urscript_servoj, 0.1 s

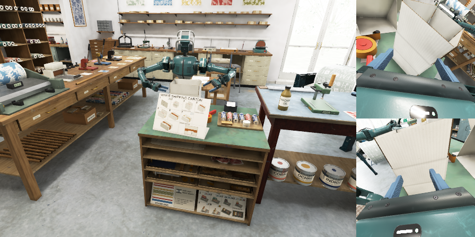R joints 78 45 -90 76 -13 57 -94, 544 -96 192, 2 98 -20, 100 -2 0, 70. L joints 64 77 -64 94 -36 50 -56, 518 294 224, 44 -81 -38, -82 -54 20, 110. Torso joints 376. Base. Camera 2348 365 786, -88 -17 -44, -19 98 1
servoj([1.3689, 0.7917, -1.5633, 1.3268, -0.2343, 0.9916, -1.6394]) # right
rq_move(94) # right
servoj([1.1211, 1.3413, -1.1227, 1.6440, -0.6334, 0.8762, -0.9815]) # left
rq_move(0) # left
set_torso([0.376])
set_base([0.000, 0.000, 0.0000])

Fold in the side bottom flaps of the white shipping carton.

servoj([1.4856, 0.8087, -1.6281, 1.3534, -0.2849, 0.9930, -1.5373]) # right
servoj([1.3425, 1.3387, -1.1715, 1.7095, -1.0026, 0.9399, -0.4401]) # left
set_torso([0.374])
